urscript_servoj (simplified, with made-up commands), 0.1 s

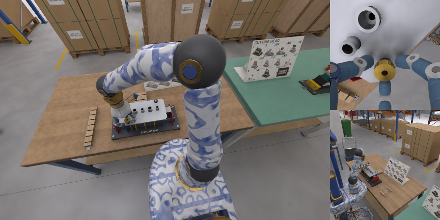R joints -6 20 46 113 -18 54 -128, 343 279 157, 0 -1 -100, -99 -14 0, 35, tips 0 -26 147, 22 12 147, -22 13 147. Torso joints 523. Base. Camera 10 138 714, 54 -10 -83, -18 -98 0
servoj([-0.1017, 0.3470, 0.8000, 1.9767, -0.3081, 0.9461, -2.2303])
rq_move(192)
set_thumb([0.000, -0.026, 0.147])
set_index([0.022, 0.012, 0.147])
set_middle([-0.022, 0.013, 0.147])
set_torso([0.523])
set_base([0.000, 0.000, 0.0000])

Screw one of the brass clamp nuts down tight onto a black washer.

servoj([-0.0308, 0.3708, 0.8866, 1.9768, -0.3469, 0.9567, -2.5774])
set_index([0.021, 0.013, 0.147])
set_middle([-0.021, 0.012, 0.147])
